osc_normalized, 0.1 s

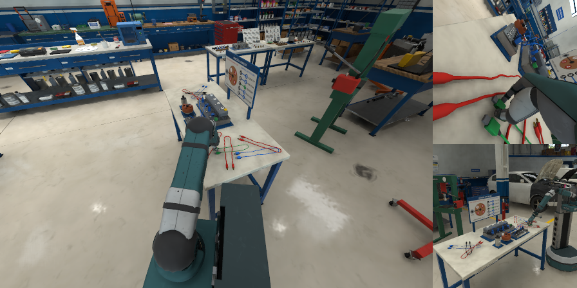R 15 -677 815, -27 -8 -96, 28 -96 0, 7, tips 15 31 124, 15 63 125, 6 43 74. Base. Head -85 45. Camera -53 92 1628, 6 -71 -71, -100 -9 0

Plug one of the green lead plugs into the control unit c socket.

[0.000, 0.000, 0.000, 0.000, 0.000, 0.000, 1.00, -0.001, 0.009, 0.000, 0.000, -0.006, 0.000, 0.000, 0.000, 0.000, 0.000, 0.000, 0.000, 0.000, 0.000]
